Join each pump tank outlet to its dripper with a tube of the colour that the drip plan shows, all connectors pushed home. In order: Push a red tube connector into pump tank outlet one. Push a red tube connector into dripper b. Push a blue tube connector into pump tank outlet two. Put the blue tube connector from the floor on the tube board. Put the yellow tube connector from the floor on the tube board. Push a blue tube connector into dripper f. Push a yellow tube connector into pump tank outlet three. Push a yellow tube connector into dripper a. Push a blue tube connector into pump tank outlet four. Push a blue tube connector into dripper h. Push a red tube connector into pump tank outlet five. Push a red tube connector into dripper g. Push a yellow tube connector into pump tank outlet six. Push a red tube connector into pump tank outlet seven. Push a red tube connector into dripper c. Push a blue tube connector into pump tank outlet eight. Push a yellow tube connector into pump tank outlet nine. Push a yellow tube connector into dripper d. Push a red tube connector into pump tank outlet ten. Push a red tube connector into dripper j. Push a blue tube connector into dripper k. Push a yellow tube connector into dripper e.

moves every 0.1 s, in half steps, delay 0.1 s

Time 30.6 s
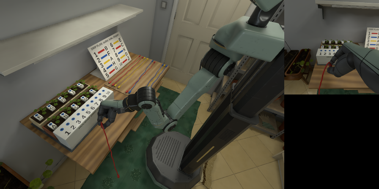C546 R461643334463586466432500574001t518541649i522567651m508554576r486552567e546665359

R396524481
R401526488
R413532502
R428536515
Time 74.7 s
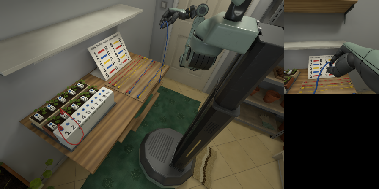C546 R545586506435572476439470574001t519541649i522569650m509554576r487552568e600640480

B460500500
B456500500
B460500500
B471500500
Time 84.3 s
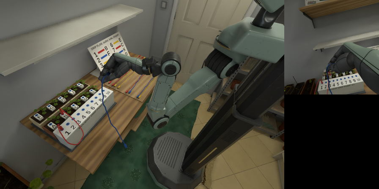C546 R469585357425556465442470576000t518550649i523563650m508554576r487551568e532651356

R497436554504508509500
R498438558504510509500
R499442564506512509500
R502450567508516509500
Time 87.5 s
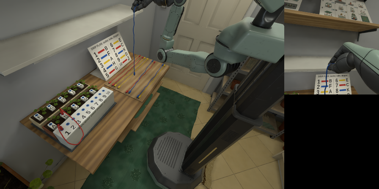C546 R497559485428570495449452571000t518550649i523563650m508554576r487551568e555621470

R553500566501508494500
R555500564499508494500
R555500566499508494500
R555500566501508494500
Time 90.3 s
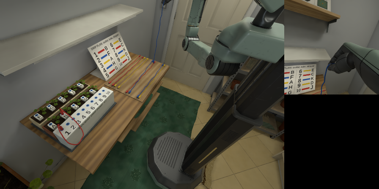C546 R545559542442581508458462582000t518550649i523563650m508554576r487551568e596607486

hold
R507520494499498496500
R512542491501496494500
R512550491503496493500
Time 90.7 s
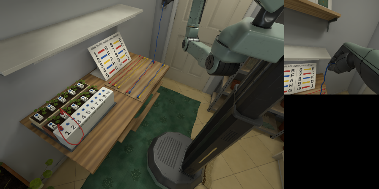C546 R547564541444583507455463582000t518550649i523563650m508554576r487551568e597610486

R512548489505496493500
R512548487504496491500
R509550486502496489500
R503554483502496489500
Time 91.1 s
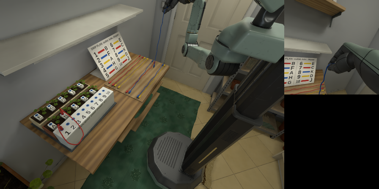C546 R549575539449586508451464579000t518550649i523563650m508554576r487551568e598619483

R498556482504494489500
R491556479504494489500
R486556474503494487500
R482556471505494487500
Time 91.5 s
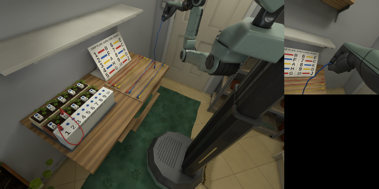C546 R548588534456590509445466576000t518550649i523563650m508554576r487551568e595628478

R481556469505494487500
R478556464505492487500
R476556462508492488500
R474556456508492490500
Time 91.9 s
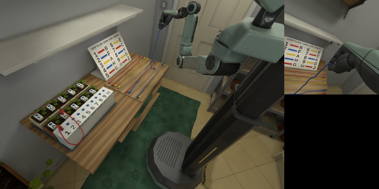C546 R543601526465593512438467571000t518550649i523563650m508554576r487551568e590639472

R474556452508490490500
R471556449510490490500
R470554447510490492500
R470554445510490490500
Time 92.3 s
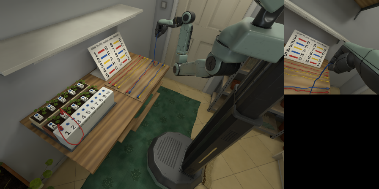C546 R537614516470594517431466564000t518550649i523563650m508554576r487551568e585651462

R470554445510490488500
R468554445508490488500
R468554445507492486500
R470554445509492486500
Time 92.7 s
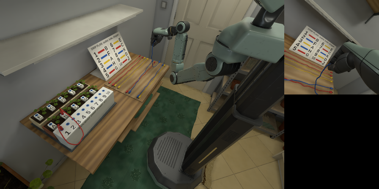C546 R531626504478595522423469556000t518550649i523563650m508554576r487551568e579661449

R468554445507490484500
R468554445505488485500
R468554447503488485500
R470554447501488485500
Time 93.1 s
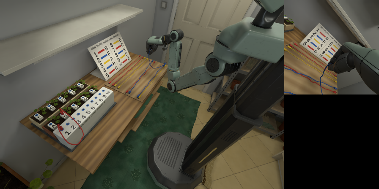C546 R524638492487596526416476548000t518550649i523563650m508554576r487551568e575668436

R470554447499488486500
R469552449499490484500
R469550451500496482500
R475542460508504478500
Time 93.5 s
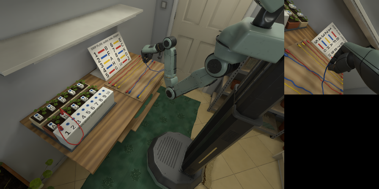C546 R518650480498597525410487543000t518550649i523562650m508554576r487551568e572673425

R479532468513510477500
R478538462508508480500
R474552454501504484500
R473560451498500490500
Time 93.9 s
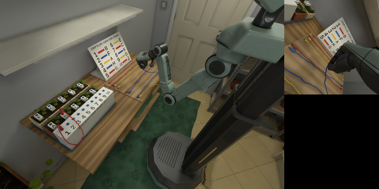C546 R513660472515594530412499547000t518550649i523562650m508554576r487551568e569676414

R473558451
R475558450
R475558450
R475558450
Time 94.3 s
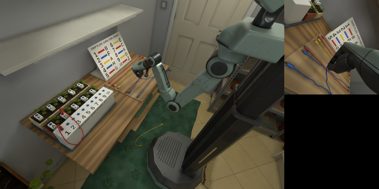C546 R507673461516594530412501547000t518550649i523562650m508554576r487551568e576680403

R473552452
R473546452
R475542450
R475538450
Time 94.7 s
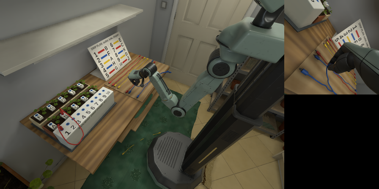C546 R502684450516594530412500547000t518550649i523562650m508554576r487551568e582682396

R475532450
R475528452
R475528452500500500500
R475526452
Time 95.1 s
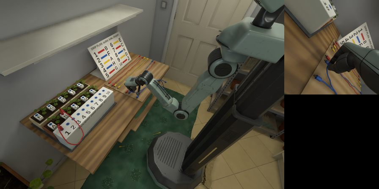C546 R496690439516594530412500547000t518550649i523562650m508554576r487551568e584683392

R476524456
R486516474
R496506491
hold
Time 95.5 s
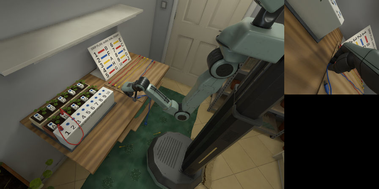C546 R493694433516594530412500547000t518550649i523562650m508554576r487551568e584683391

hold
hold
hold
hold
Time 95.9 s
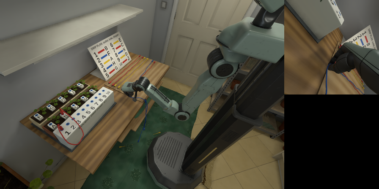C546 R493694433516594530412500547000t518550649i523562650m508554576r487551568e584683391

hold
hold
hold
hold
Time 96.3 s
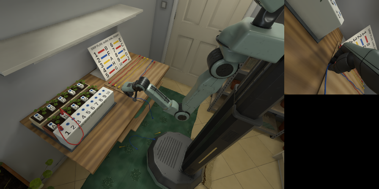C546 R493694433516594530412500547000t518550649i523562650m508554576r487551568e584683391

hold
hold
hold
hold
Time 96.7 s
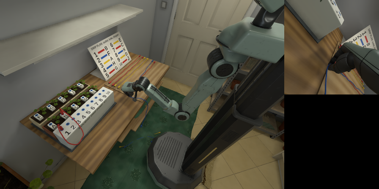C546 R493694433516594530412500547000t518550649i523562650m508554576r487551568e584683391

hold
hold
hold
hold
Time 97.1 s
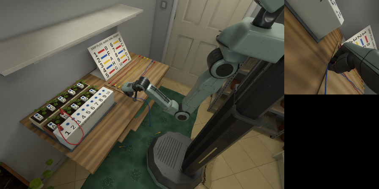C546 R493694433516594530411500547000t518550649i523562650m508554576r487551568e584683391

hold
hold
hold
hold
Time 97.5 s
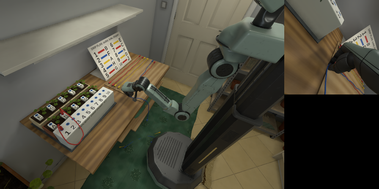C546 R493694433516594530412500547000t518550649i523562650m508554576r487551568e584683391

hold
hold
hold
hold
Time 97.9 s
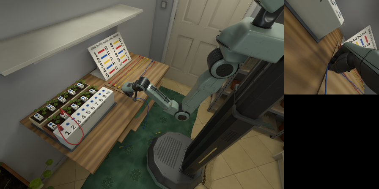C546 R493694433516594530411500547000t518550649i523562650m508554576r487551568e584683391

hold
hold
hold
hold
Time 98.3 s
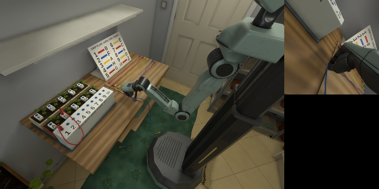C546 R493694433516594530412500547000t518550649i523562650m508554576r487551568e584683391

hold
hold
hold
hold
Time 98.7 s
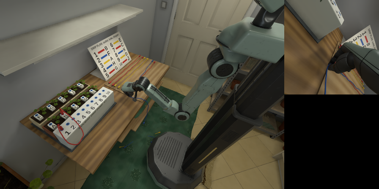C546 R493694433516594530411500547000t518550649i523562650m508554576r487551568e584683391

hold
hold
hold
hold
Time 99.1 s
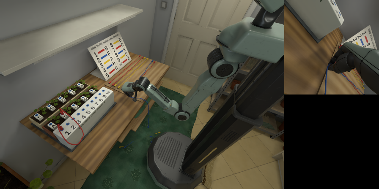C546 R493694433516594530411500547000t518550649i523562650m508554576r487551568e584683391

hold
hold
hold
hold
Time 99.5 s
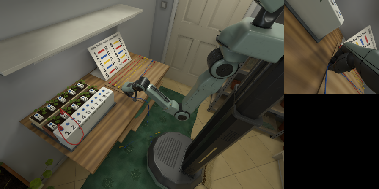C546 R493694433516594530411500547000t518550649i523562650m508554576r487551568e584683391

hold
hold
hold
hold
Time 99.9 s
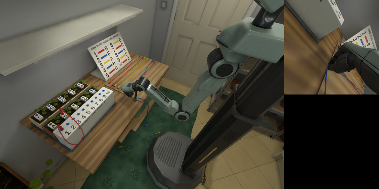C546 R493694433516594530411500547000t518550649i523562650m508554576r487551568e584683391

hold
hold
hold
hold
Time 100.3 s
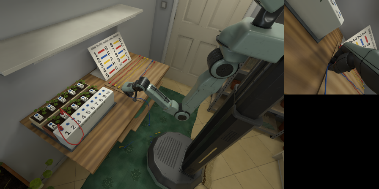C546 R493694433516594530411500547000t518550649i523562650m508554576r487551568e584683391

hold
hold
hold
hold
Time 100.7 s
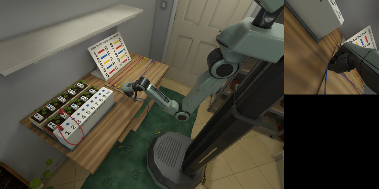C546 R493694433516594530411500547000t518550649i523562650m508554576r487551568e584683391

hold
hold
hold
hold
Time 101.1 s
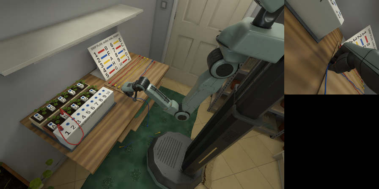C546 R493694433516594530411500547000t518550649i523562650m508554576r487551568e584683391

hold
hold
hold
hold
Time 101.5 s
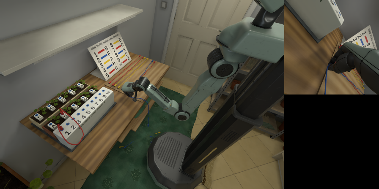C546 R493694433516594530411500547000t518550649i523562650m508554576r487551568e584683391

hold
hold
hold
hold
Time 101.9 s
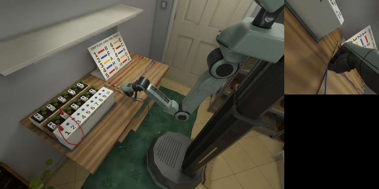C546 R493694433516594530411500547000t518550649i523562650m508554576r487551568e584683391

hold
hold
hold
hold
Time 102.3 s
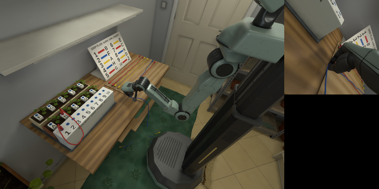C546 R493694433516594530411500547000t518550649i523562650m508554576r487551568e584683391

hold
hold
hold
hold
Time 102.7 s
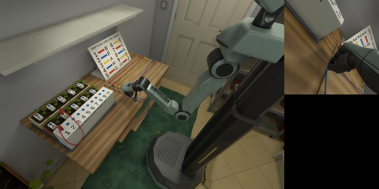C546 R493694433516594530411500547000t518550649i523562650m508554576r487551568e584683391

hold
hold
R505472495
R510446488
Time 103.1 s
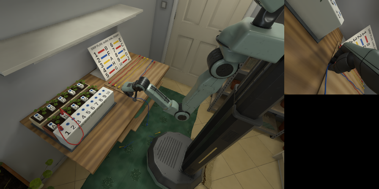C546 R493692432516594530411500547000t518550649i523562650m508554576r487551568e583683391

R511438485
R512440487
R511436485
R511432485502500500500
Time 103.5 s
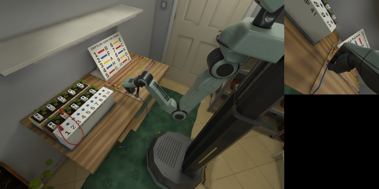C546 R496678429515594530411500546000t518550649i523562650m508554576r487551568e577682391

R513430485505502503500
R513424483507502505500
R513418483514500509500
R513414483521502512500
